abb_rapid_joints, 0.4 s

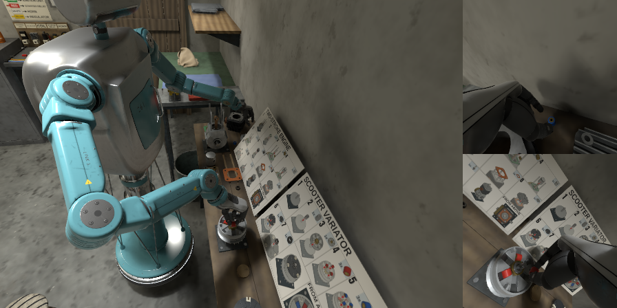R joints 51 57 -76 109 29 -58 53, 464 -278 134, -1 -14 -99, 99 16 -3, 2, tips 16 35 125, 16 59 126, 6 45 63. L joints 16 37 -18 76 7 -48 90, 529 450 60, 38 -23 -90, -48 -88 1, 16, tips 15 -25 124, 15 -69 125, 6 -43 74. Torso joints 445. Base. Camera 445 -732 836, -1 75 -66, 100 6 6
T_ROB_R: MoveAbsJ [51.1,57.3,-76.1,109.2,28.5,-58.5,53.3], vmax, fine, tool0;
T_ROB_R: g_MoveTo 2.1;
T_ROB_R: Set_thumb [15.8,34.7,124.5];
T_ROB_R: Set_index [16.4,58.6,125.6];
T_ROB_R: Set_middle [6.2,45.1,63.2];
T_ROB_L: MoveAbsJ [15.9,37.1,-17.8,75.9,7.3,-48.4,90.1], vmax, fine, tool0;
T_ROB_L: g_MoveTo 16.0;
T_ROB_L: Set_thumb [15.4,-24.9,124.5];
T_ROB_L: Set_index [15.0,-68.5,125.1];
T_ROB_L: Set_middle [6.5,-43.4,73.9];
Set_torso [444.9];
Set_base [0.0,0.0,0.0];

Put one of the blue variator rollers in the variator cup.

T_ROB_R: MoveAbsJ [48.5,55.9,-77.1,105.3,23.6,-53.6,52.8], vmax, fine, tool0;
T_ROB_R: g_MoveTo 0.0;
T_ROB_R: Set_thumb [17.3,45.8,121.4];
T_ROB_R: Set_index [18.0,47.0,121.7];
T_ROB_R: Set_middle [6.2,45.1,63.1];
T_ROB_L: MoveAbsJ [17.4,35.8,-19.6,72.3,4.8,-47.5,92.0], vmax, fine, tool0;
T_ROB_L: Set_thumb [15.6,-24.4,124.5];
T_ROB_L: Set_index [14.9,-68.2,125.0];
T_ROB_L: Set_middle [6.4,-43.5,74.1];
Set_base [0.0,-0.2,0.0];
